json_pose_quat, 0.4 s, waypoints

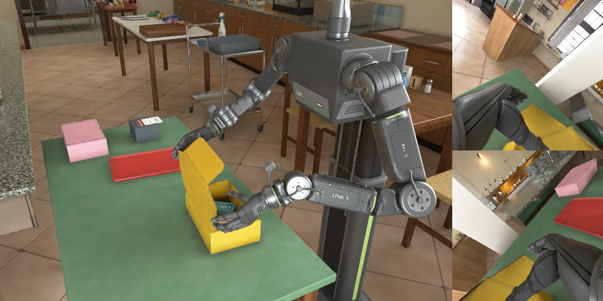R 490 -158 201, 59 76 -27, 69 -64 -32, 81, tips 13 -11 103, 17 85 105, 3 90 105, -11 90 102, -24 88 86. L 490 183 198, 58 -77 -28, -69 -64 32, 81, tips 12 10 103, 18 -88 105, 3 -89 105, -10 -90 102, -24 -88 86. Base. Camera 791 956 796, -33 -82 -46, -93 37 0
{"right": {"position": [0.490, -0.158, 0.201], "rotation": [0.356, -0.763, -0.226, -0.490], "gripper": 0.081, "thumb": [0.013, -0.011, 0.103], "index": [0.017, 0.085, 0.105], "middle": [0.003, 0.090, 0.105], "ring": [-0.011, 0.090, 0.102], "little": [-0.024, 0.088, 0.086]}, "left": {"position": [0.490, 0.183, 0.198], "rotation": [0.355, 0.766, -0.229, 0.485], "gripper": 0.081, "thumb": [0.012, 0.010, 0.103], "index": [0.018, -0.088, 0.105], "middle": [0.003, -0.089, 0.105], "ring": [-0.010, -0.090, 0.102], "little": [-0.024, -0.088, 0.086]}, "base": [0.000, 0.000, 0.000]}

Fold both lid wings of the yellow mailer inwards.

{"right": {"position": [0.477, -0.129, 0.202], "rotation": [0.357, -0.763, -0.228, -0.488], "index": [0.017, 0.089, 0.104], "little": [-0.024, 0.087, 0.085]}, "left": {"position": [0.476, 0.152, 0.199], "rotation": [0.354, 0.767, -0.226, 0.486], "gripper": 0.080, "index": [0.018, -0.088, 0.104], "middle": [0.004, -0.089, 0.106]}}
